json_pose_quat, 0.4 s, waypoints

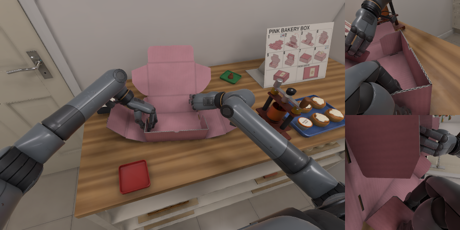R 604 -281 926, 79 -14 -60, 17 98 0, 0, tips 10 38 122, 24 52 124, 6 52 125, -13 53 122. L 540 -41 904, -34 3 -94, 11 99 -1, 0, tips 16 -38 123, 24 -49 124, 6 -53 125, -13 -56 123. Base. Head -17 47. Camera 123 -21 1419, 65 -20 -73, -29 -96 0
{"right": {"position": [0.604, -0.281, 0.926], "rotation": [0.447, 0.078, 0.890, -0.039], "gripper": 0.000, "thumb": [0.010, 0.038, 0.122], "index": [0.024, 0.052, 0.124], "middle": [0.006, 0.052, 0.125], "ring": [-0.013, 0.053, 0.122]}, "left": {"position": [0.540, -0.041, 0.904], "rotation": [0.172, -0.057, -0.983, -0.005], "gripper": 0.000, "thumb": [0.016, -0.038, 0.123], "index": [0.024, -0.049, 0.124], "middle": [0.006, -0.053, 0.125], "ring": [-0.013, -0.056, 0.123]}, "base": [0.000, 0.000, 0.000], "head": [-0.290, 0.824]}

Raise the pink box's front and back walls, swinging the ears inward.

{"right": {"position": [0.589, -0.279, 0.900], "rotation": [0.427, 0.090, 0.899, -0.039], "thumb": [0.021, 0.066, 0.111], "index": [0.023, 0.040, 0.118], "middle": [0.006, 0.042, 0.120], "ring": [-0.013, 0.047, 0.119]}, "left": {"position": [0.544, -0.042, 0.893], "rotation": [0.157, -0.054, -0.986, -0.006], "thumb": [0.021, -0.066, 0.110], "index": [0.023, -0.034, 0.116], "middle": [0.006, -0.045, 0.120], "ring": [-0.013, -0.048, 0.120]}, "head": [-0.289, 0.824]}
